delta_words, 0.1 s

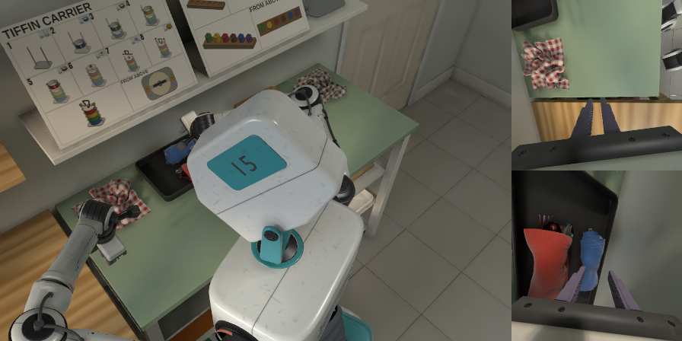R -231 1081 1135, -35 75 56, -54 -65 53, 55. L -390 1040 635, -18 97 19, 67 26 -70, 18. Base. Camera 1942, 0 74 67, 100 0 0

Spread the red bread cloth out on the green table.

R right 11 up 13 near 22 tipnear 1 cw 1 tipleft 2 close 3 L right 0 B500500500
